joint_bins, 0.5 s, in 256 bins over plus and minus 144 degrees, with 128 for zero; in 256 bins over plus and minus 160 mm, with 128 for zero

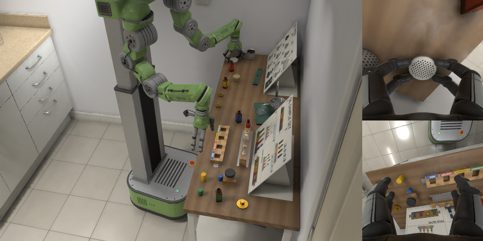R joints 20 -30 74 69 117 152 7, 413 -319 172, 0 0 -100, 0 100 0, 126, tips 18 -74 147, 18 74 147, -18 74 147, -18 -74 147. L joints 65 16 8 70 142 115 116, 272 609 2, 0 0 -100, -77 -64 0, 41, tips 19 29 131, 18 -29 131, -18 -28 131, -18 28 131. Torso joints 805. Base. Camera 875 -1453 1350, -34 67 -66, 91 40 -6

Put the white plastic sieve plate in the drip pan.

128 128 128 128 128 128 128 255 128 128 128 128 128 128 128 128 128 128 128 128 121 120 139 138 114 149 115 54 128 128 128 128 128 128 128 128 128 128 128 128 128 128 128 128
